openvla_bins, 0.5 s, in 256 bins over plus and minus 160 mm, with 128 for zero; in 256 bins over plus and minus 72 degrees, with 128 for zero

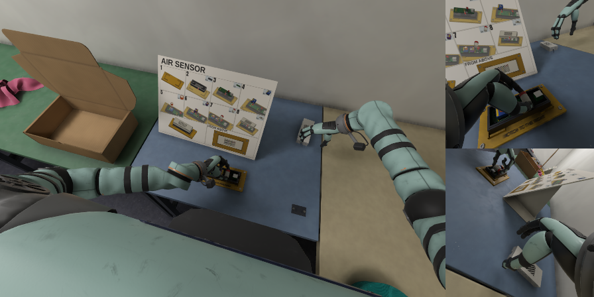R 331 -25 716, 0 51 86, -92 -33 20, 59, tips 13 4 105, 20 76 106, 5 76 105. L 13 86 695, 56 52 64, -27 85 -46, 14, tips 15 -20 104, 13 -56 105, 5 -38 53. Base. Head 16 59. Camera 683, 0 -51 -86

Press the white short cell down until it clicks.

128 128 128 128 128 128 188 128 128 128 128 128 128 128 128 128 128 127 126 128 128 128 61 127 133 128 128 123 129 128 128 132 128 128 128 128 128
